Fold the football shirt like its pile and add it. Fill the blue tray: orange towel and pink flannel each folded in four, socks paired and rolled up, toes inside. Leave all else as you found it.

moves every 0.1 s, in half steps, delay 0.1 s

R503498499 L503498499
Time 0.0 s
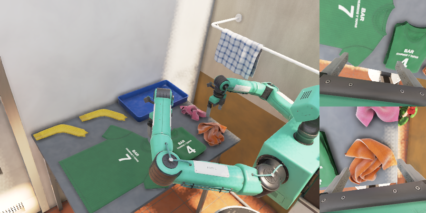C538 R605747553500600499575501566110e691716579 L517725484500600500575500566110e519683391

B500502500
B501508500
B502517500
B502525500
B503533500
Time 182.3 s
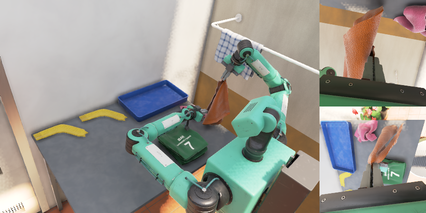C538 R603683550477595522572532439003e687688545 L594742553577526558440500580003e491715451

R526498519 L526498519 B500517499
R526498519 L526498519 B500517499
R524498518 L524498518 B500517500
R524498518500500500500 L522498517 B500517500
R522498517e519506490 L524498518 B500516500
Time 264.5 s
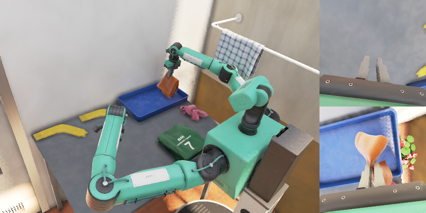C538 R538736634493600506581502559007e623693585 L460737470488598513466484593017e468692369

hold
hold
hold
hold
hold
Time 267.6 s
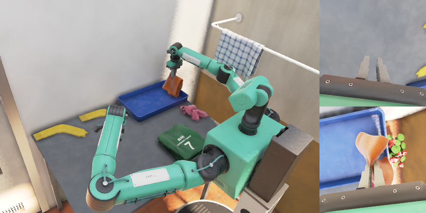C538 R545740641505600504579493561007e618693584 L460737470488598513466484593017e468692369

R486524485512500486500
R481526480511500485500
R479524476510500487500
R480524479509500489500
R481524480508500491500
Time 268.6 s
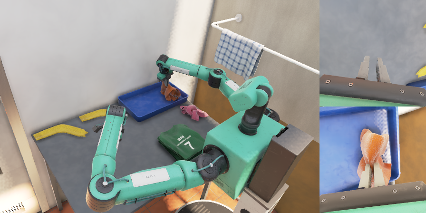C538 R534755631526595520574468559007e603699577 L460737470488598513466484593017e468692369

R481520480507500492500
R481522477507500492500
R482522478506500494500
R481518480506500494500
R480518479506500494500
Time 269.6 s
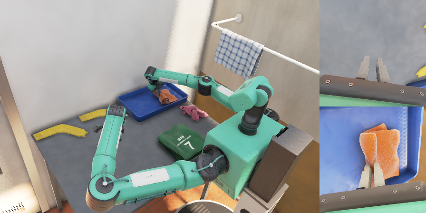C538 R521767620535590527571456556007e585707564 L460737470488598513466484593017e468691370

R482516478502500497500
R485512482502500497500
R489508482
R495506488503500499500
R501502494
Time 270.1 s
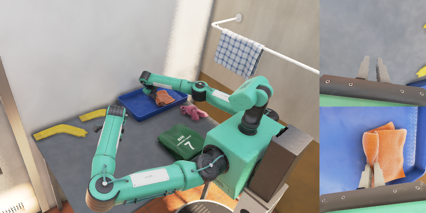C538 R516771615537589528570453555007e578710557 L460737470488598513466484593017e468691370

hold
hold
hold
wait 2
R506498497
R509498496
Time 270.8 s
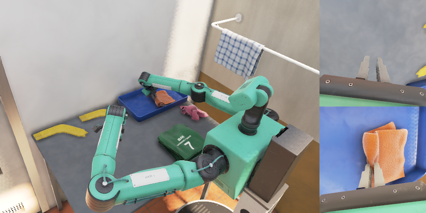C538 R515772615537588529569453554007e577711556 L460737470488598513466484593017e468691370

hold
hold
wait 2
R508498498 B500501500
R513498501 B501503500
R517496503 B502505500
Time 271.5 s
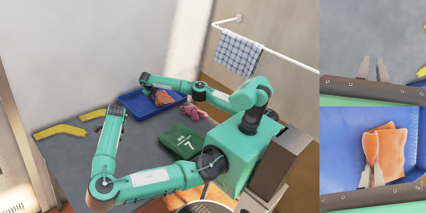C538 R516772614537588529570453554007e579710557 L460737470488598513466484593017e468691369

R518498505 B502507500
R521500507 B502509501
R527498509 B503511501
R530496508 B503512501
R531498511 B503513500
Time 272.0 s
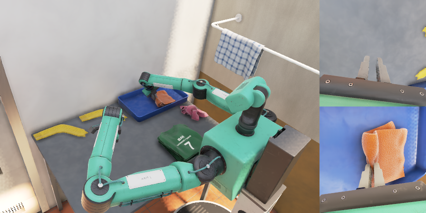C538 R516772614537588529569453555007e581709562 L456737468488598513466484593017e464692367

R533498512 B504514500
R533498514 B504515501
R533498514 B504515501
R533498512 B504515501
R534498513500502500500 B504515501
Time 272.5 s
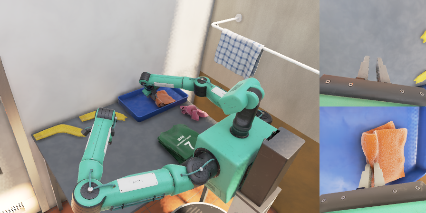C538 R516772614537588529569453555007e583707566 L449737464488598513466484593017e457692363

R532500513 B504514501
R528498511 B504513500
R526498510 B503512500
R525498509 B503510501
R520498505 B502509501
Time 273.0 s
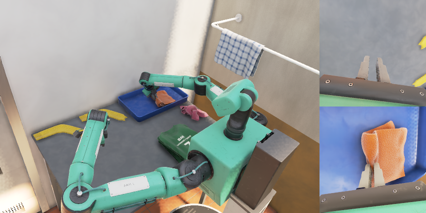C538 R516772614537588529570453554007e583706568 L442737460488598513466484592017e450691360

R518498505 B502507500
R513498505 B501505500
hold
hold
hold
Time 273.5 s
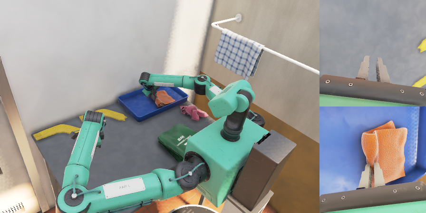C538 R515772614537588529570453555007e583706568 L439737458488598513465484592017e447691358

R501500498502500497500
R498502496507500492500
R492504493509500489500
R491504492510500487500
R491504492511500485500
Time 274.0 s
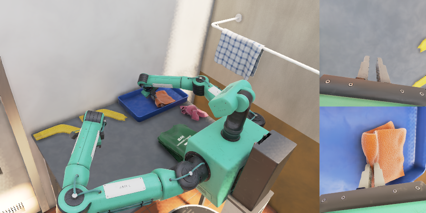C538 R515772613541585532567448553007e579706566 L439737458488598513465484592017e447692358

R492502493512500486500
R492502491512500486500
R490502490512500486500
R488502489510500487500
R488502489509500489500
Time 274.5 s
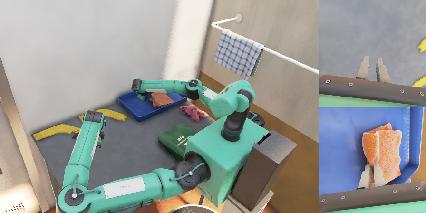C538 R511774611552575541559433546007e567710557 L439737458488598513465484592017e447691358

R491502488509500489500
R493500489507500492500
R493498492506500494500
R497498494505500496500
R501498494
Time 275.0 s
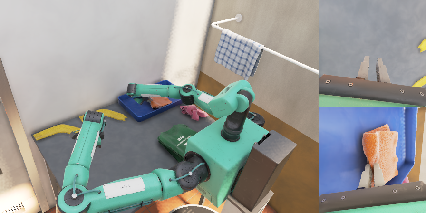C538 R508774609558568545554427542007e561713551 L439737458488598513465484592017e447691358

hold
hold
R503498499
hold
hold
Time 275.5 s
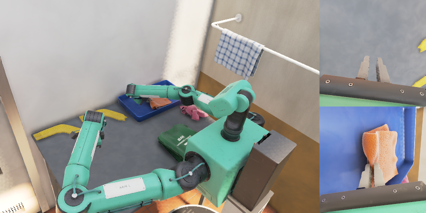C538 R507774608558567546553426541007e560713550 L439737458488598513465484592017e447691358

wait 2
R505498499
R505498499500500500517
R504494498
hold
R502494497
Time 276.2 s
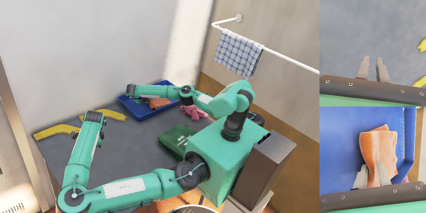C538 R507774608558567546553426542024e560713550 L439737458488598513465484592017e447691358

R502494497
hold
hold
R504498500
hold
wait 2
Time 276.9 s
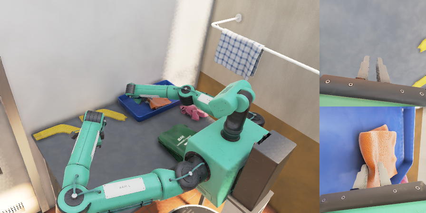C538 R507774608558567546553426542024e559713549 L439737458488598513465484592017e447691358

hold
R504498498
R503498499
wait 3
R494490490
R484482479
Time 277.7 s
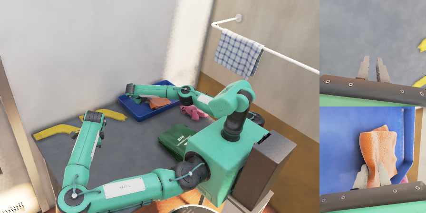C538 R506774608558567546553426542024e559713549 L439737458488598513465484592017e447691358

R482472476501500503500
R487466479501502507500
R500462484502506517500
R511462485504508525500
R519462483505508531500
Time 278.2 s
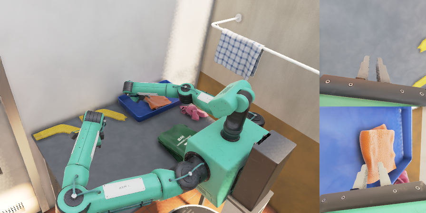C538 R502766603555570545558429540024e560708550 L439737458488598513465484592017e447691358

R520464477505508532500
R520468477503510532500
R518474480501510531500
R517478487500510532500
R518480489497510533500
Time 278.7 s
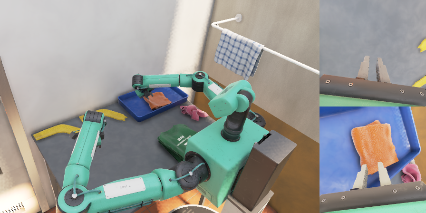C538 R506757598536582545579448531024e579697565 L439737458488598513465484592017e447692358

R518480489496508532500
R517482491497508530500
R517482494498510531500
R519484495498510531500
R521484496497508530500
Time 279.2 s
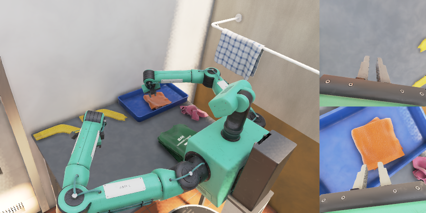C538 R510752595513590541594475524024e596695573 L439737458488598513465484592017e447692358

R522486498496508532500
R522488501496508532500
R522490501498508531500
R521490503498510531500
R523492504497508530500
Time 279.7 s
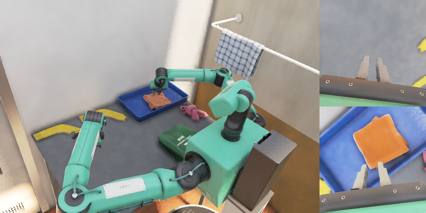C538 R515749595489592538598505517024e615697579 L439737458488598513465484592017e447692358

R520494505498508529500
R518496505498506524500
R513496505498504520500
R511498504499504513500
hold
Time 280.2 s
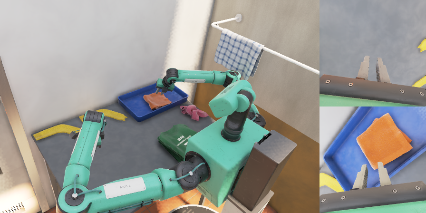C538 R520747596469588538595529510024e630701581 L439737458488598513465484592017e447692358

R503498499499500502500
hold
hold
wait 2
R502500501
hold
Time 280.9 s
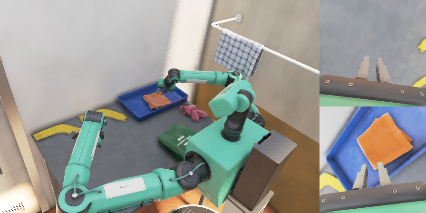C538 R520747597467587537594532509024e631701581 L439737458488598513465484592017e447692358

R500498500
hold
hold
hold
R510500510497496501508
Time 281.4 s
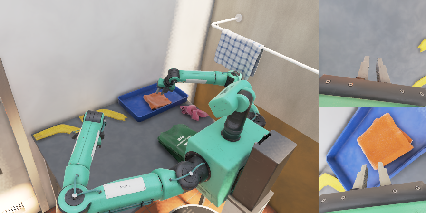C538 R520747597468587537594532509024e631701581 L439737458488598513465484592017e447692358

R517502523494492499500
R524506534490490497500
R526510540489486496500
R525514542487484495500
R523516541486484497500
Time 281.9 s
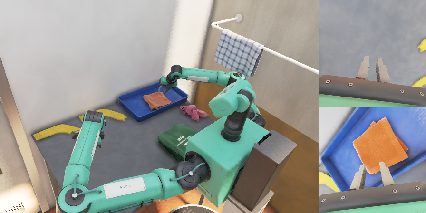C538 R525749605467590527594530515032e636703581 L439737458488598513465484592017e447692358

R520518541486484497500
R518518540487486495500
R516520537487486495500
R515522534489484496500
R513524533489484496500
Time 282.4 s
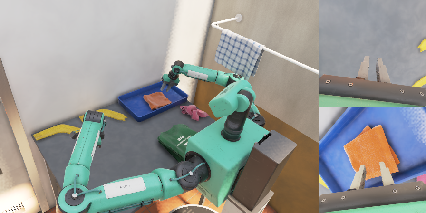C538 R530756617468594509592528526032e635707581 L439737458488598513465484592017e447692358

R511526534488484493500
R507530532489482491500
R504532530491482492500
R503532527492484493500
R503532523494488494500
